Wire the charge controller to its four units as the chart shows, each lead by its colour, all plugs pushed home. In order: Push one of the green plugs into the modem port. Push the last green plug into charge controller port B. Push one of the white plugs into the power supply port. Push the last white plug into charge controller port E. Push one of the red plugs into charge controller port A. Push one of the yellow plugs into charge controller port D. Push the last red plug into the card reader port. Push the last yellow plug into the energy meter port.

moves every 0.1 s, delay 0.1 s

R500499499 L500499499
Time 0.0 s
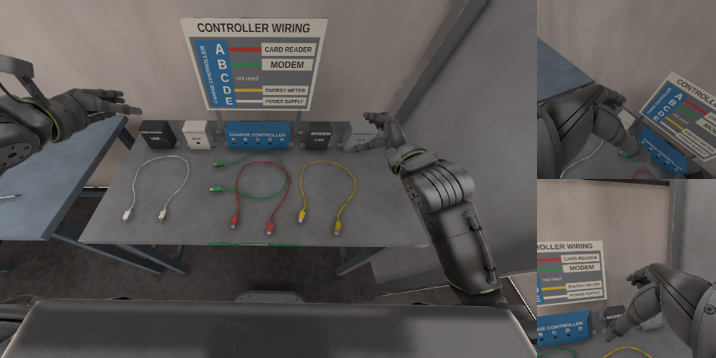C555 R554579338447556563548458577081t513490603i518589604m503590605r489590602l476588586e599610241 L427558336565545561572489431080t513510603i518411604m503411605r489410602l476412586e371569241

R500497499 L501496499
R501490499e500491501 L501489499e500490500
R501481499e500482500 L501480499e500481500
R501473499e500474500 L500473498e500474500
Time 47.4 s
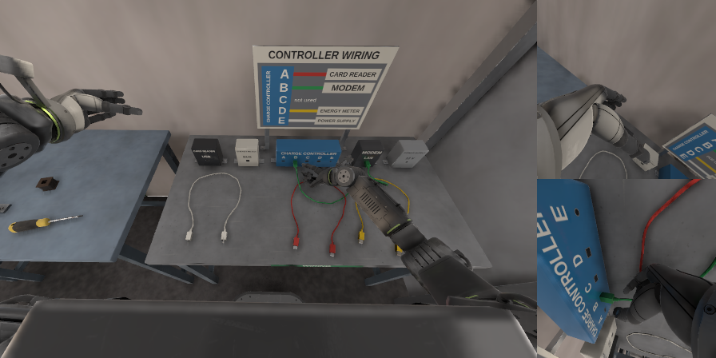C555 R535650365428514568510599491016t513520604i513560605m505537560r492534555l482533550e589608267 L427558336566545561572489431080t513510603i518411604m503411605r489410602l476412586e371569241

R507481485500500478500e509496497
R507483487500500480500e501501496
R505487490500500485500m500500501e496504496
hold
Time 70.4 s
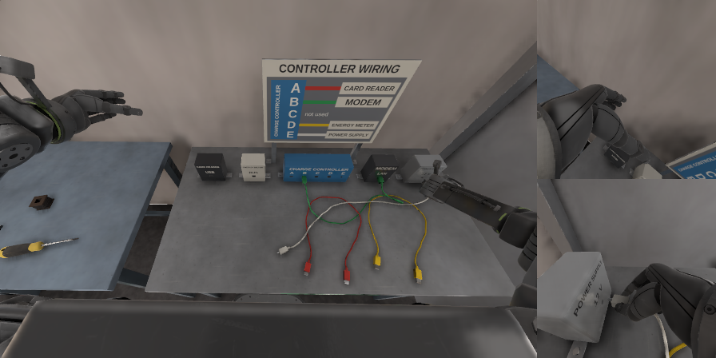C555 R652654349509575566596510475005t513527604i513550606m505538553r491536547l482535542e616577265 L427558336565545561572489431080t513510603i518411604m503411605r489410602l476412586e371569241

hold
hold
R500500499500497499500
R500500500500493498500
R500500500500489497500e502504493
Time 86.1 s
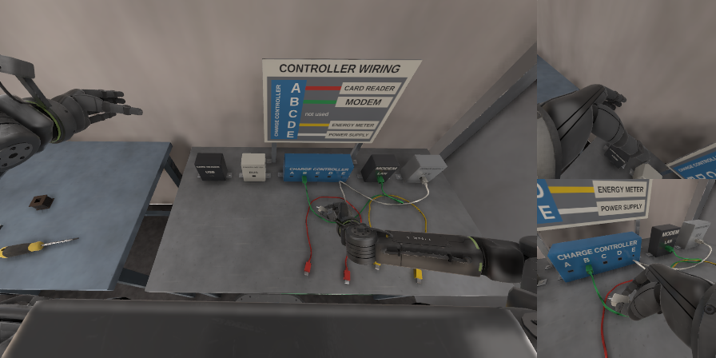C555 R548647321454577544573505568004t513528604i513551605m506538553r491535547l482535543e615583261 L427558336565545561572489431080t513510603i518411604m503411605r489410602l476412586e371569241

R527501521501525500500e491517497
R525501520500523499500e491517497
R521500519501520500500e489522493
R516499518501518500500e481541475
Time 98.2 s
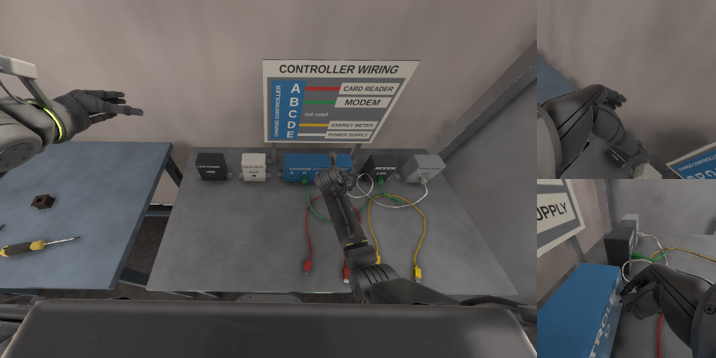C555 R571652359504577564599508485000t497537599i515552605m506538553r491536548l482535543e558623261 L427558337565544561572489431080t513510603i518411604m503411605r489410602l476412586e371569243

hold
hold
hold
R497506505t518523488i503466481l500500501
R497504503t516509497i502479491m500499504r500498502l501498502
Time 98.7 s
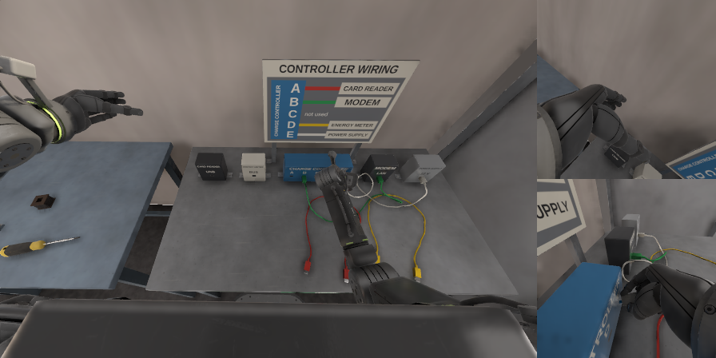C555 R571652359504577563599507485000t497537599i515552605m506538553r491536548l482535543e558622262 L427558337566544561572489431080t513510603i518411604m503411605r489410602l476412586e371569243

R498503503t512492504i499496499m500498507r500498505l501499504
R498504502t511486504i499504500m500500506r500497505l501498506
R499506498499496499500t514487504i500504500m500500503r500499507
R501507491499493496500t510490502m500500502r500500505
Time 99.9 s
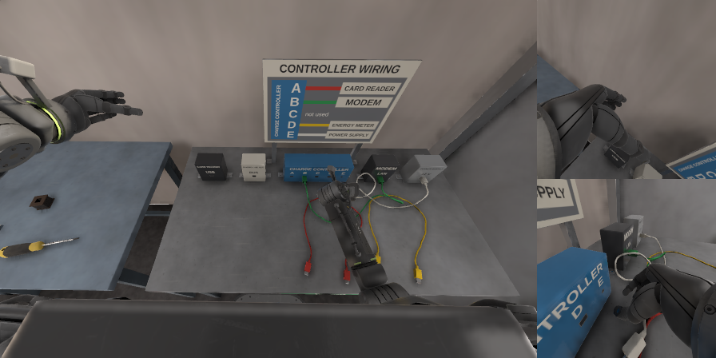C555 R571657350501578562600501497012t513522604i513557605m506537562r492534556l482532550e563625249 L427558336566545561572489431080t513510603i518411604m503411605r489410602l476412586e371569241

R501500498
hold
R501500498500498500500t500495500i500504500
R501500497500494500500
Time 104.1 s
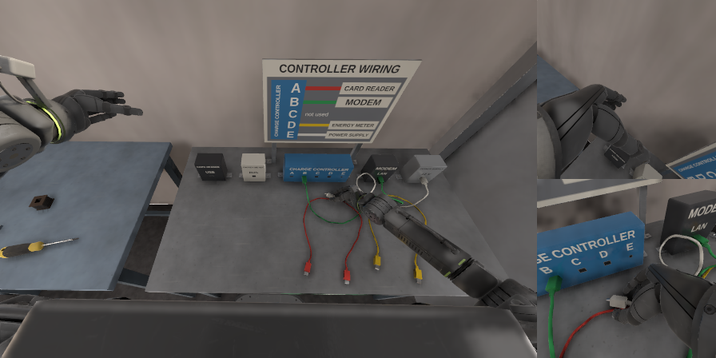C555 R561661341435572524557525578019t513517604i513561605m506537562r491534556l482532550e606602247 L427558336565545561572489431080t513510603i518411604m503411605r489410602l476412586e371569241

R498503498
R499502497
hold
hold
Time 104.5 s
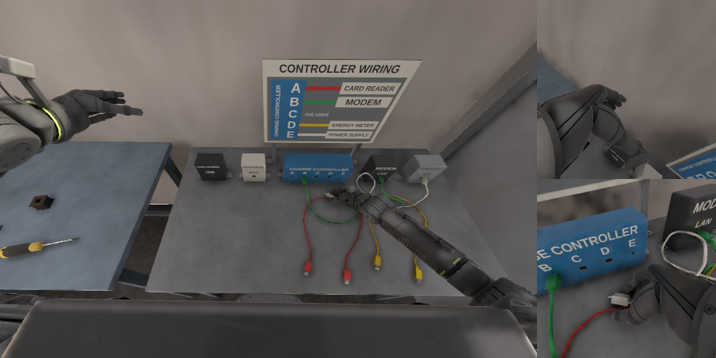C555 R561662341435572524557525578019t513517604i513561605m506537562r491534556l482532550e606602247 L427558336565545561572489431080t513510603i518411604m503411605r489410602l476412586e371569241

Ri499500500
hold
hold
Rt500505500i500495500
R500500499
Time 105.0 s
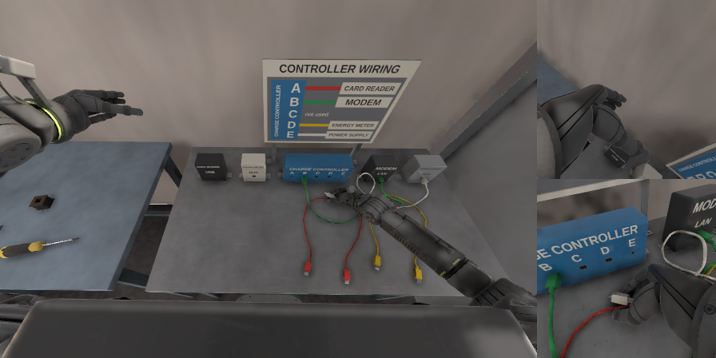C555 R561662341435572524557525578019t513517604i513561605m506537562r491534556l482532550e606602247 L427558336565545561572489431080t513510603i518411604m503411605r489410602l476412586e371569241

Ri500495500
R500499499t500504500i500495500
Rt500504500i500495500
Ri500495500
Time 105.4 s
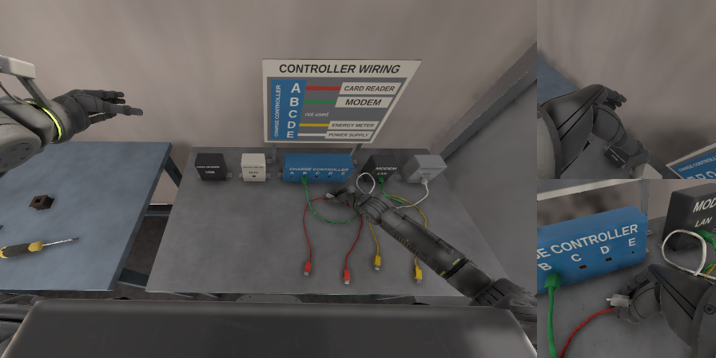C555 R561662341435572524557525578011t513522605i513555606m506537562r491534556l482532550e606602247 L427558336565545561572489431080t513510603i518411604m503411605r489410602l476412586e371569241

Ri500496499
Rt500510498i501490497m500500499r500500498l500501499
Rt501516495i503484494m500500497l500500498
Rt502518494i503483494r500500497l501500498
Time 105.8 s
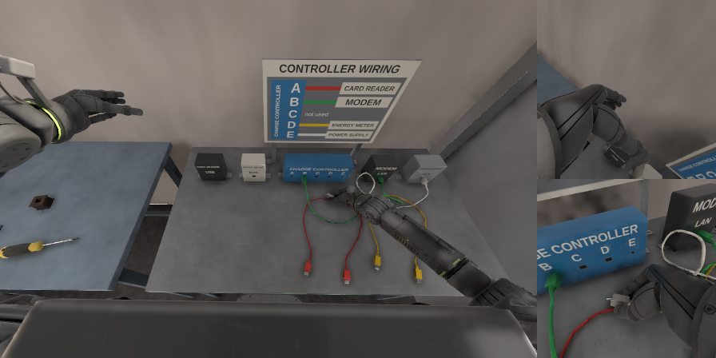C555 R561662341435572524557525578007t513524605i513551605m506537562r491534555l482533549e606602247 L427558336565545561572489431080t513510603i518411604m503411605r489410602l476412586e371569241

Rt502517494m500500497l501500498
Rm500500497r500500498l501501498
Rr500500498
Rm500500497r500500498l500500498
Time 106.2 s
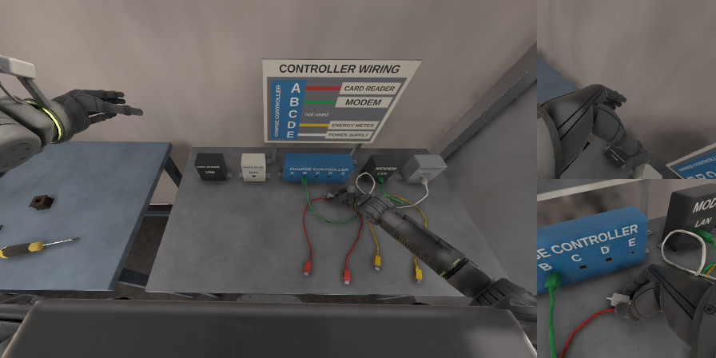C555 R561662341435572524557525578006t513526604i513551605m506537557r492534552l483534546e606602247 L427558336565545561572489431080t513510603i518411604m503411605r489410602l476412586e371569241

hold
Rm500500498r500500498l500500498
Rm500500498r500500498
hold
Rm500500498r500501498l500501499
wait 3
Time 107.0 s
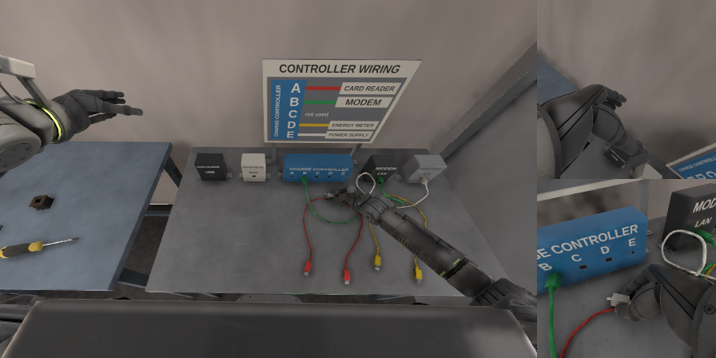C555 R561662341435572524557525578006t513526604i513551605m506537553r492534548l482534544e606602247 L427558336565545561572489431080t513510603i518411604m503411605r489410602l476412586e371569241

R500495499t503523491i504478490m500501500r500501499l500501499
R500490499t503524490i504476489
R502485499501502499500t503525490
R504482499502505498500r500501499
R505483498503511496500
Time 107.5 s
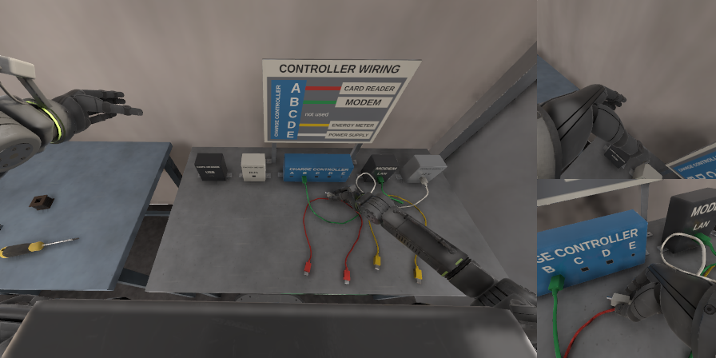C555 R561659341436572525558525578006t513526604i514550605m506538553r492535547l482535543e607602246 L427558336565545561572489431080t513510603i518411604m503411605r489410602l476412586e371569241

R506485497504516494500
R507486497505520493500
R509488498505522492500
R510489498506523492500e478521489
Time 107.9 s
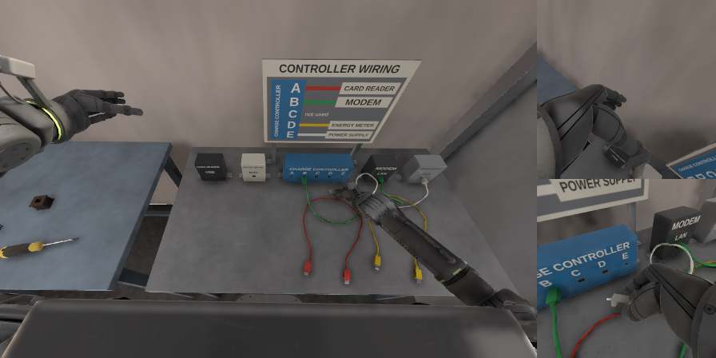C555 R563654341446575538572518568006t512526604i514550605m506538553r492536547l482535543e602607241 L427558336566545561572489431080t513510603i518411604m503411605r489410602l476412586e371569241

R511490498506523492500
R511491499505523493500
R511492500505523493500
R510494502503524495500
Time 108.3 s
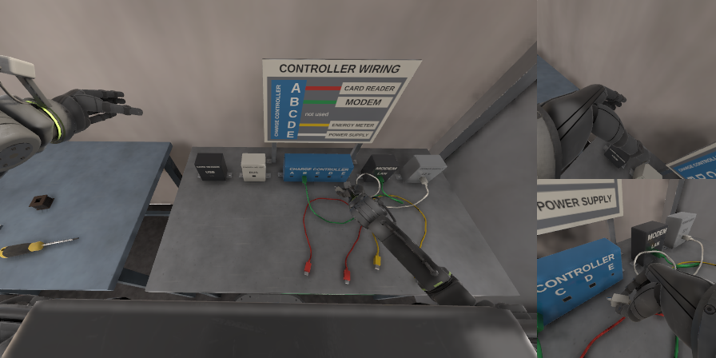C555 R567651341464576554587508548006t512526604i514550605m506538553r492536547l482535543e595613238 L427558336565545561572489431080t513510603i518411604m503411605r489410602l476412586e371569241

R509496504502524497500
R508500508501525499500
R506502510500525500500
R504505511500525500500e453518519
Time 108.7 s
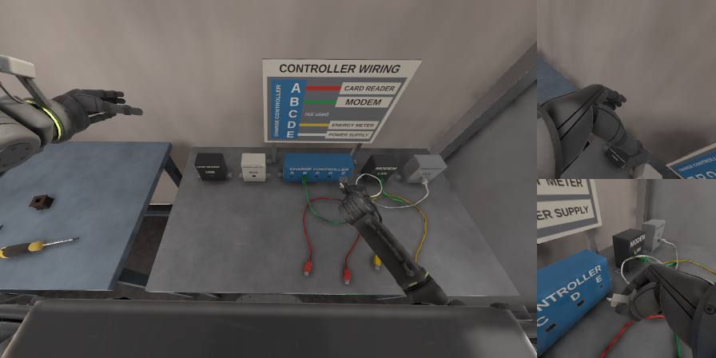C555 R571650343482576563597504523006t512526604i514550605m506538553r492536547l482535543e585619242 L427558337565545561572489431080t513510603i518411604m503411605r489410602l476412586e371569242

R501506511500524500500e447517519
R499507510500521500500t505526489e448514517
R498506510500517499500e459509518
R499507510500511499500
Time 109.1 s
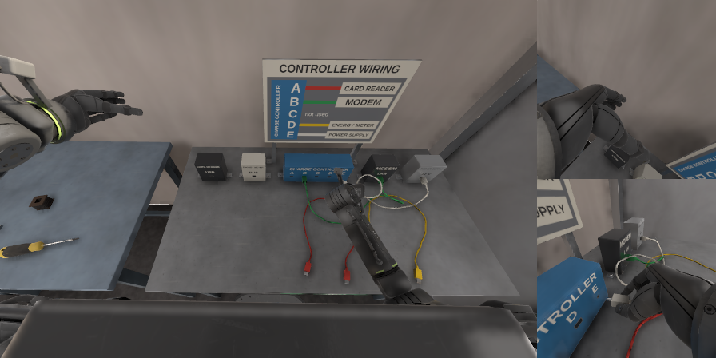C555 R572652347498576565600504498006t512526604i514550605m506538553r492536547l482535543e569624247 L427558336565545561572489431080t513510603i518411604m503411605r489410602l476412586e371569241

R500507510
R501506507
hold
hold
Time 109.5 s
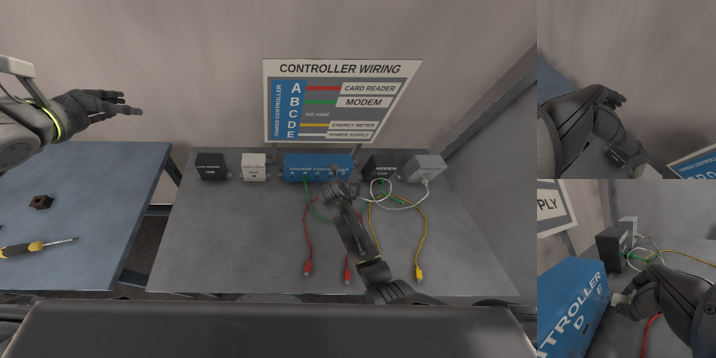C555 R572654350504576565600503491006t513526604i514550605m506538553r492536547l482535543e566624251 L427558336565545561572489431080t513510603i518411604m503411605r489410602l476412586e371569241

hold
hold
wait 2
R501500503496504499500e483500509
R502500506492506498500e465500516
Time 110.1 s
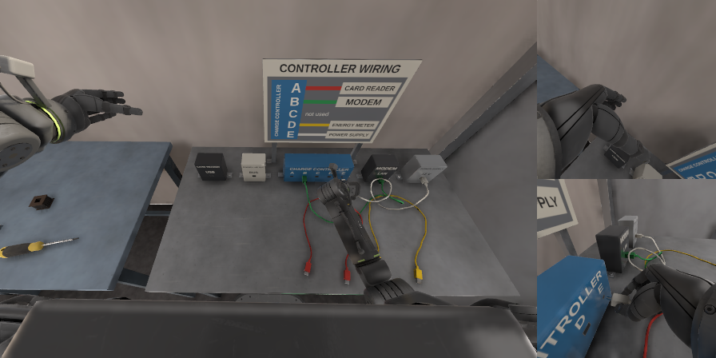C555 R572654351504576565600503491006t513526604i514550605m506538553r492536547l482535543e565624251 L427558336566545561572489431080t513510603i518411604m503411605r489410602l476412586e371569241

R501500507492506498500e465500516
R500501505
R500500503
hold
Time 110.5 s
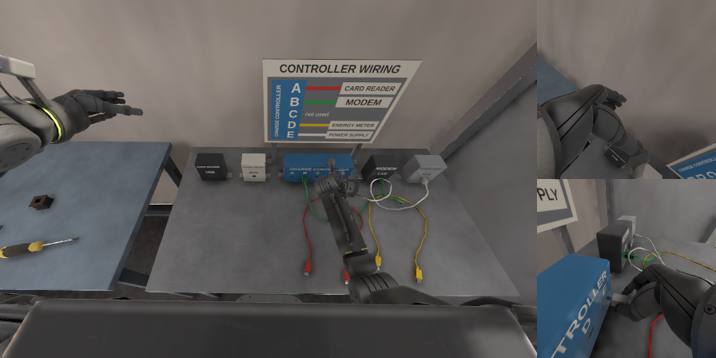C555 R573655353509581559599500485005t513526604i514550605m506538553r492536547l482535543e557624255 L427558336566545561572489431080t513510603i518411604m503411605r489410602l476412586e372569241

R500499501
hold
R498499502500501501500
R498499502500502501500
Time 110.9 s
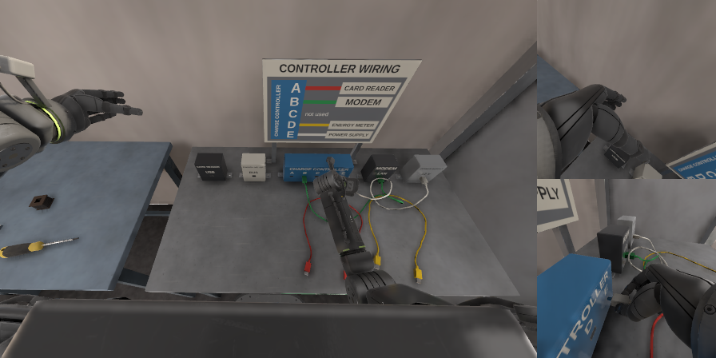C555 R572655353509581558599500484005t513526604i514550605m506538553r492536547l482535543e556624257 L427558336565545561572489431080t513510603i518411604m503411605r489410602l476412586e371569242

R499499503501503502500
R499499504501503502500
R500499504501502502500
R500499504t505524490e494498505
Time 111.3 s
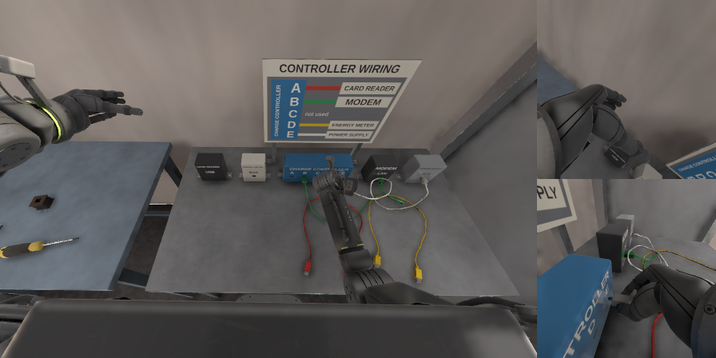C555 R572655354509581558598502481005t512527604i514550605m506538553r492536547l482535543e554623258 L427558337566545561572489431080t513510603i518411604m503411605r489410602l476412586e371569242

R500500504500501501500
hold
hold
hold
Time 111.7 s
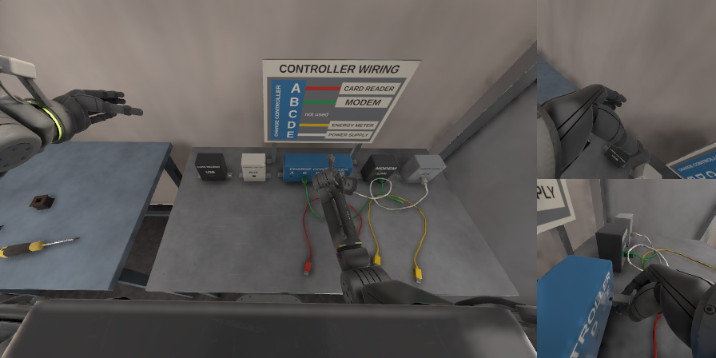C555 R572655355510581558598503480005t511527604i514550605m506538553r492536547l482535543e553623259 L427558337566545561572489431080t513510603i518411604m503411605r489410602l476412586e371569242

R500499503t507528488i505473486
R500498503t508532484i506469482
R500498504
R501500504
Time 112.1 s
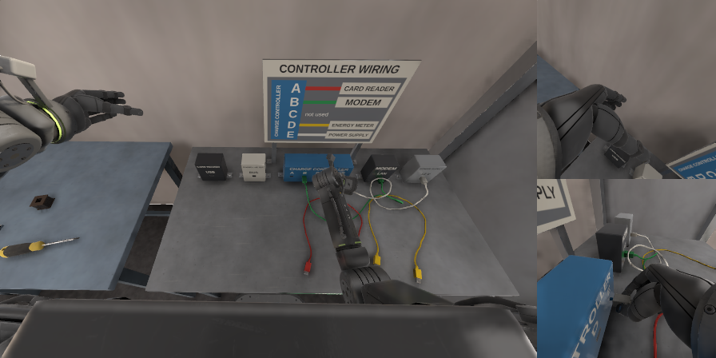C555 R572655355510581558598503480005t511527604i513550605m506538553r492536547l482535543e553623259 L427558337566545561572489431080t513510603i518411604m503411605r489410602l476412586e371569242

R501501505t506533483i507467481
R500502505
R498502506
R497501505
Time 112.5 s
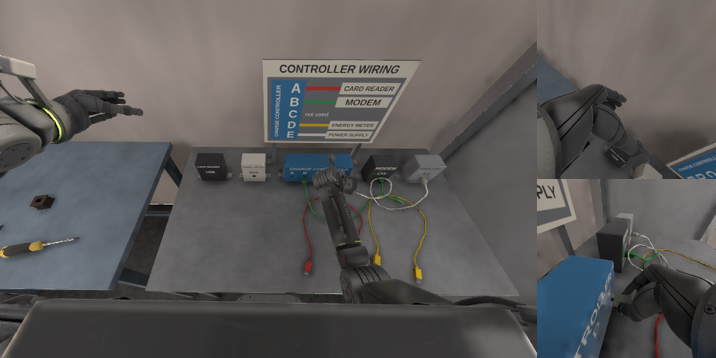C555 R572655355510581558598503480004t509528603i513551605m506538553r492536547l482535543e553623260 L427558337566545561572489431080t513510603i518411604m503411605r489410602l476412586e371569242

R497499505
R497498505
R498498505
R499499505
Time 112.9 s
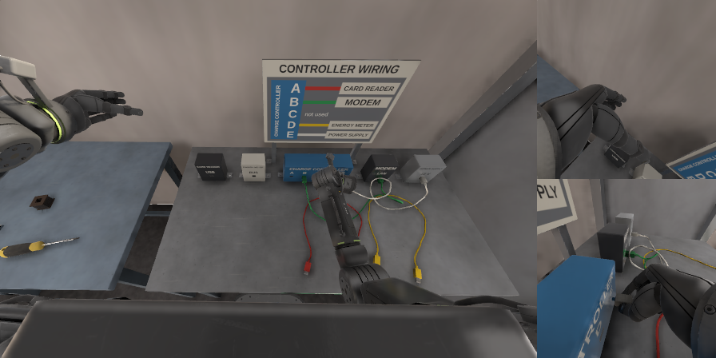C555 R572655356510581558598503479003t508529603i513552606m506538553r492536547l482535543e552623261 L427558337565545561572489431080t513510603i518411604m503411605r489410602l476412586e371569242

R499500505
hold
hold
hold
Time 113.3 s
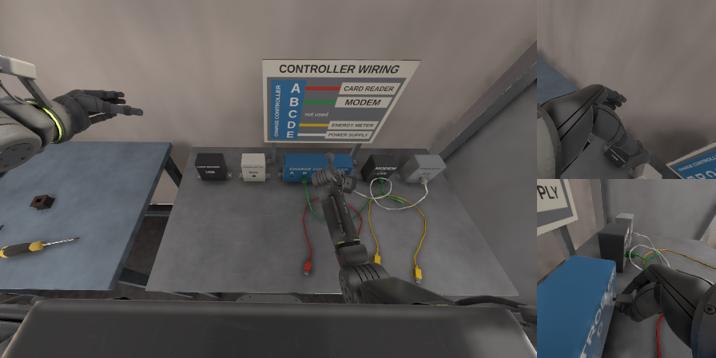C555 R572655356510581558598503479003t507530603i513552606m506538553r492536547l482535543e552623261 L427558337565545561572489431080t513510603i518411604m503411605r489410602l476412586e371569242

R498500504509500501500t510531484i508464478
R497500503516500500500i508463477
R497501502522501500500t511531483
R497501502525501499500m500500499
R497501503526502499500
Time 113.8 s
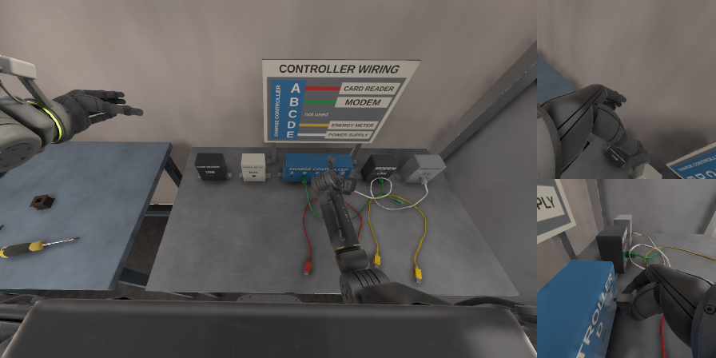C555 R571655356511571570598506479002t506531602i513553606m506538553r492536547l482535543e552624255 L427558337565545561572489431080t513510603i518411604m503411605r489410602l476412586e371569242

R497501503526502499500
R497501503526501499500t513528485
R496500503525501499500t512530484
R496500503518500500500
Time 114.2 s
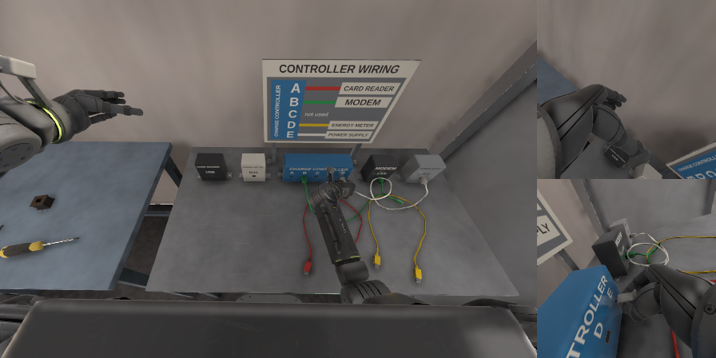C555 R571655356514549586597510478000t504533601i513554606m506538552r492536547l482535543e553626250 L427558337565545561572489431080t513510603i518411604m503411605r489410602l476412586e371569242

R497498504511499500500
hold
R498498504503499500500
hold
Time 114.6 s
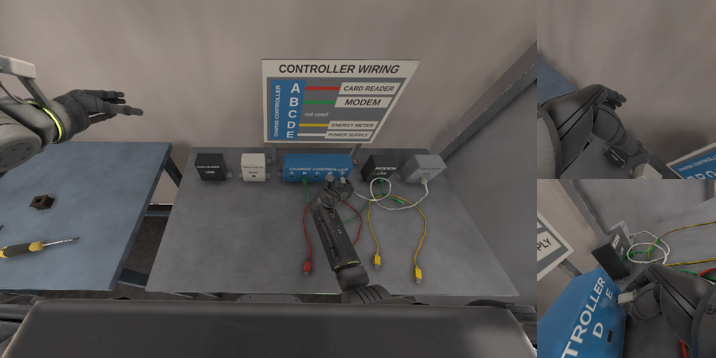C555 R571655356515539591597512479000t502534601i513554606m506538552r492536547l482535543e553626249 L427558337565545561572489431080t513510603i518411604m503411605r489410602l476412586e371569242

hold
hold
R496496504
R495494504
R495493504
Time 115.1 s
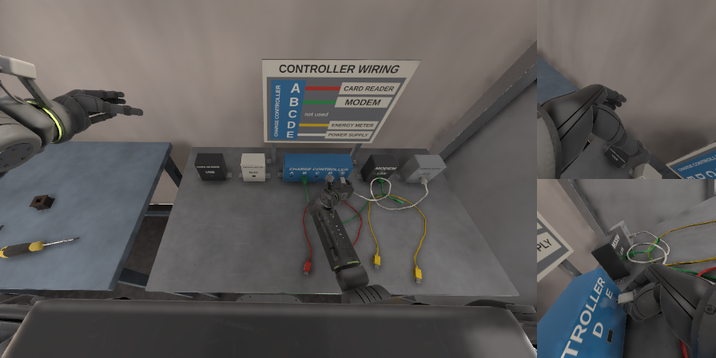C555 R571655356515539591597512479000t502535601i513555606m506538552r492536547l482535543e552626249 L427558337565545561572489431080t513510603i518411604m503411605r489410602l476412586e371569242

R494493505
R495494506
hold
R496495506
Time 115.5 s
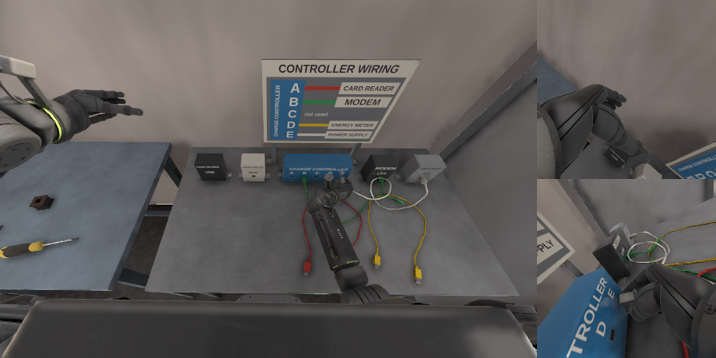C555 R570654357515539591597512478000t501536600i513556606m506538552r492536547l482535543e552626249 L427558337565545561572489431080t513510603i518411604m503411605r489410602l476412586e371569242

hold
hold
hold
hold
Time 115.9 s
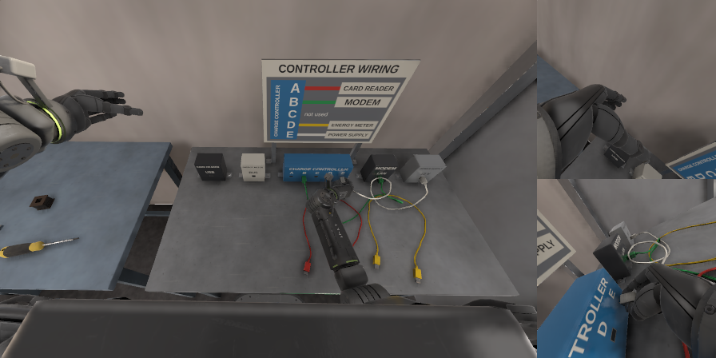C555 R570654357515539591597512478000t500537600i513556606m506538552r492536547l482535543e552626250 L427558337565545561572489431080t513510603i518411604m503411605r489410602l476412586e371569242

hold
Rt516526486i509458476
hold
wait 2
R496497505
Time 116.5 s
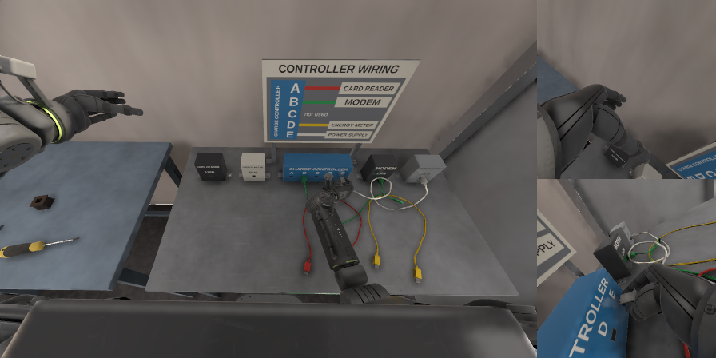C555 R570654357515539591597512478000t500537600i512556606m506538552r492536547l482535543e552626250 L427558337565545561572489431080t513510603i518411604m503411605r489410602l476412586e371569242

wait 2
R497497505495496500500t515524488i508460478
R499497504488494500500t515520491i507463482
R500496504482493501500t514517493i506466485
R500497504480492501500t514515495i505469487e508499508
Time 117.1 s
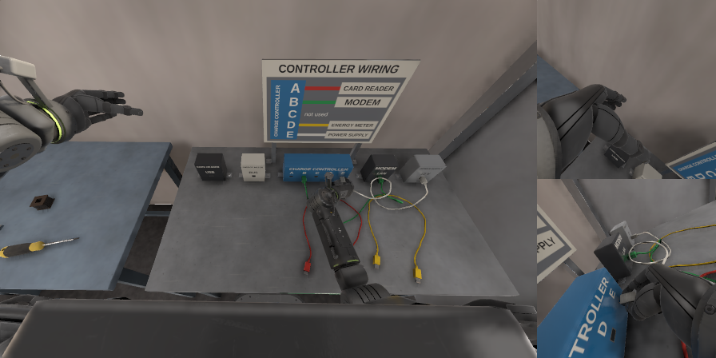C555 R571654357513546588597511480000t500536600i513555606m506538552r492536547l482535543e552625250 L427558337565545561572489431080t513510603i518411604m503411605r489410602l476412586e371569242

R500498504479491501500t514514495i505470488
R500499503480491501500t513514496i504471489
R499499503485493501500t512514495i504472489
Rt512514495
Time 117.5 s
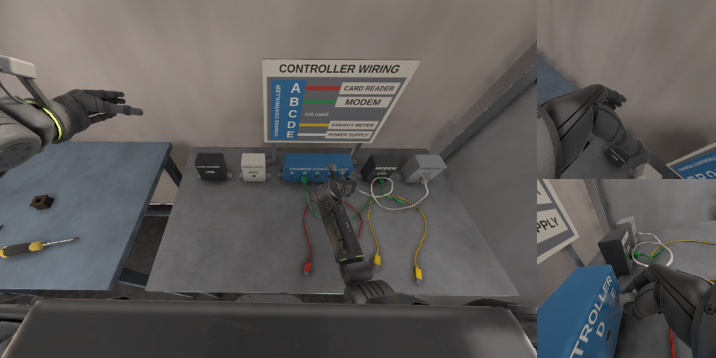C555 R571654357506565576599508486000t502534602i513554607m506538552r492536547l482535543e555625253 L427558337565545561572489431080t513510603i518411604m503411605r489410602l476412586e371569242

Rt511515495i504473490
hold
hold
hold
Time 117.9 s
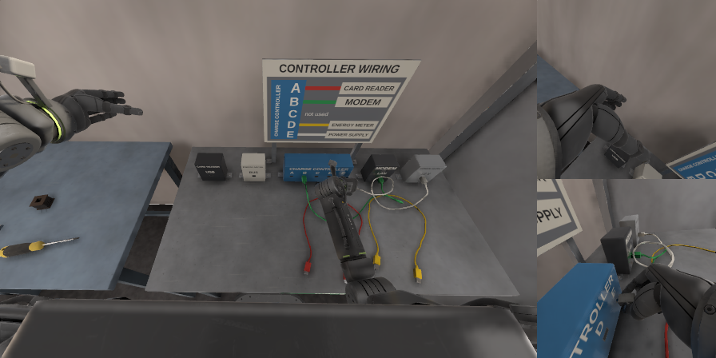C555 R571654357504568573599507488001t503533602i512555607m506538552r492536547l482535543e555625253 L427558337565545561572489431080t513510603i518411604m503411605r489410602l476412586e371569242

Ri505473490
Rt510515495
Rt510512497i504477492
R499502502t510509498i504479493
Rt509508499i503481494
Rt508507499i502482495
R499501502t507506499i501483495
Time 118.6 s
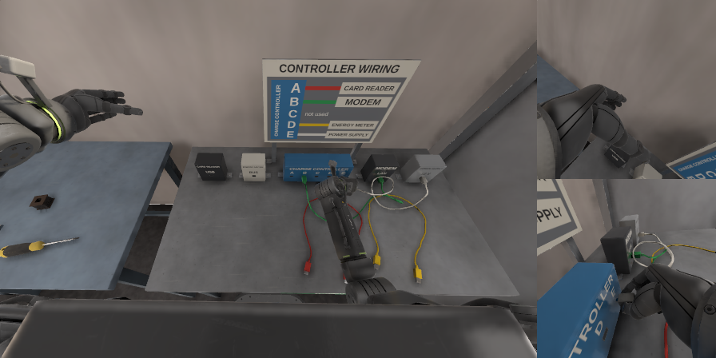C555 R571654357504568573599507488002t507532603i514555607m506538552r492536546l482535543e555625253 L427558337565545561572489431080t513510603i518411604m503411605r489410602l476412586e371569242

Rm500500501
R500501501i502484496r499500501
Rt505506499m500500502l500499501
Rr500500502
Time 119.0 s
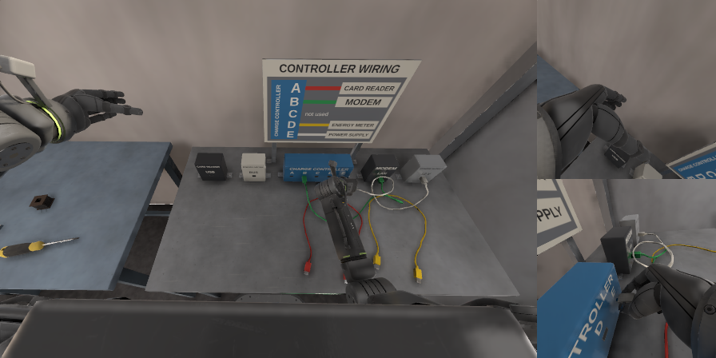C555 R571654357504568573599507488003t509531604i514555607m506538553r492536547l482535543e556625253 L427558337566545561572489431080t513510603i518411604m503411605r489410602l476412586e371569242

hold
R499501502m500499501l501500501
hold
hold
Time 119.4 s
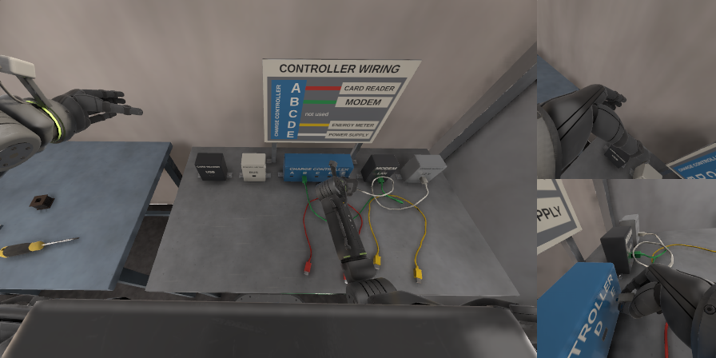C555 R572654357504568573599507488003t509531604i514555607m506537555r492535548l482535544e556625253 L427558337566545561572489431080t513510603i518411604m503411605r489410602l476412586e371569242

R499500500t504508498i501482495m500500501r499500501
R498500498t505515494i503475491
R498500494t506522491i505468487m499500500
R497500489m500500499r500501500l500500499
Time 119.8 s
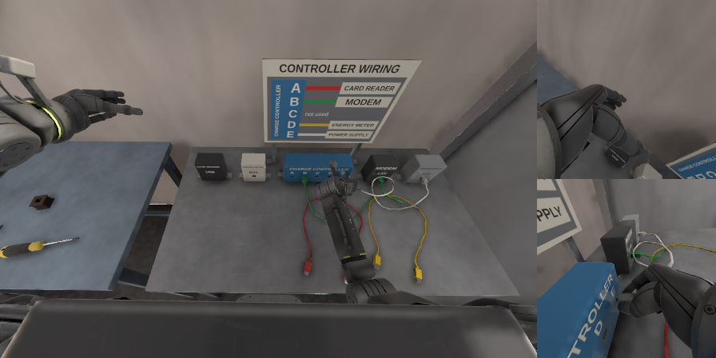C555 R571654356504568573599507488002t510532604i512555607m506537555r491535548l482535544e555625252 L427558337565545561572489431080t513510603i518411604m503411605r489410602l476412586e371569241

R494497481499498500500m500501498r500501499
R490494473500495500500t504521491
R484490466500490500500i506468486
R477489462500485500500e513503456
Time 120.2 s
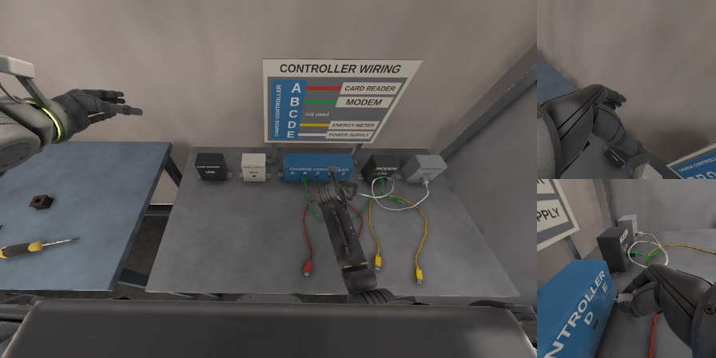C555 R568653349500569573599507493003t510531604i512554607m506538553r492536547l482535543e556626244 L427558336566545561572489431080t513510603i518411604m503411605r489410602l476412586e372569241

R469491462500481500500
R462494464500479500500
R457497467500478500500e516497464
R455498469500478500500e519495470
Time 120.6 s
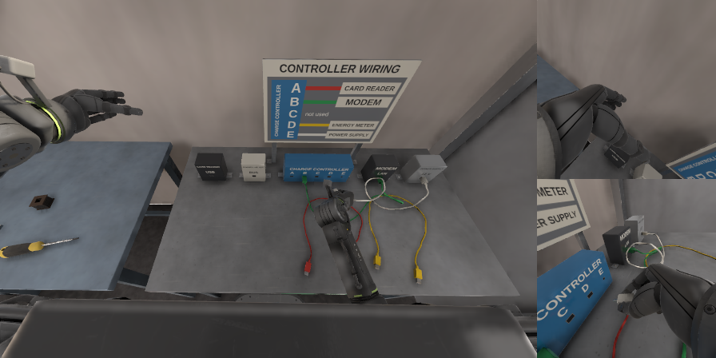C555 R556650337485569571599507514003t509530604i513553607m506538553r492536547l482535543e560626230 L427558337566545561572489431080t513510603i518411604m503411605r489410602l476412586e371569242

R454499470500478500500e518495474
R453500471500478501500e515495477
R452501472500478501500e512495480
R452501472500478501500
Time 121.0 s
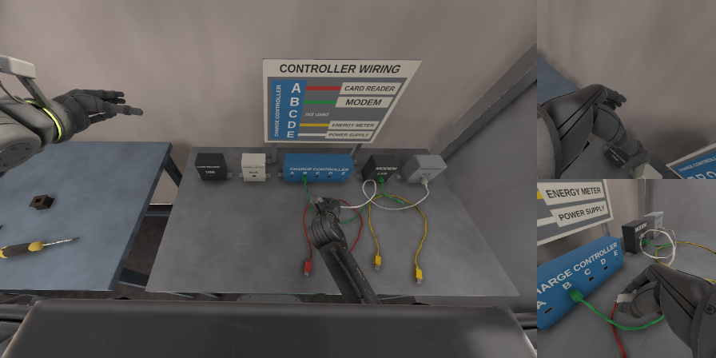C555 R541650328469569565593507537003t509530604i513553607m506538553r492536547l482535543e565625222 L427558337566545561572489431080t513510603i518411604m503411605r489410602l476412586e371569242

R452500472500478501500
R454500473500478501500
R459500476500480500500
R466500480500483500500e508497496
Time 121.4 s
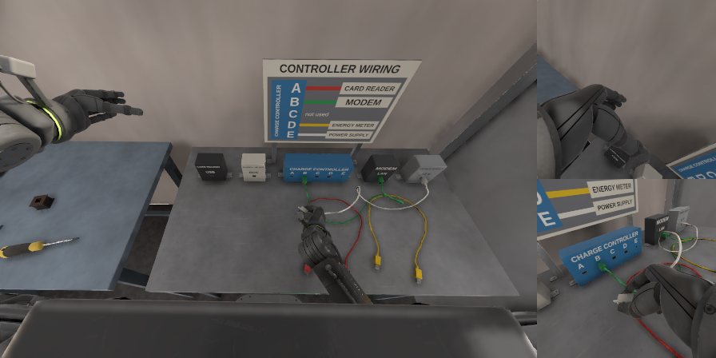C555 R525650320454569556581507558003t509530604i513553607m506538553r492536547l482535543e567623218 L427558337566545561572489431080t513510603i518411604m503411605r489410602l476412586e371569242

R474500484500487500500e507498498
R481500488500491501500e506499500
R488500493500494501500e503499500
R495500496e502500500
